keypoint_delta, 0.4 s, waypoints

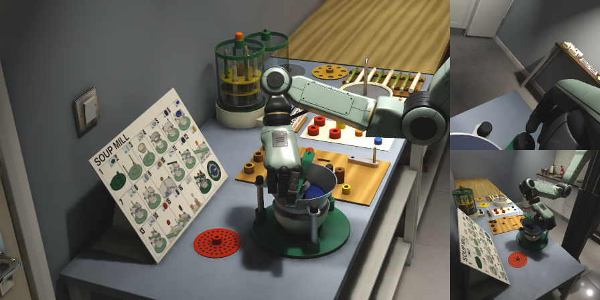R 95 893 1352, 1 100 -3, -2 -3 -100, 16, tips 22 31 129, 23 82 130, 8 52 89, -14 49 79. Base. Camera 1059, -3 49 87, 100 6 0

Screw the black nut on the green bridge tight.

R501502500500499494500500506t500505500i500495500m500501500r500500500 B500500500
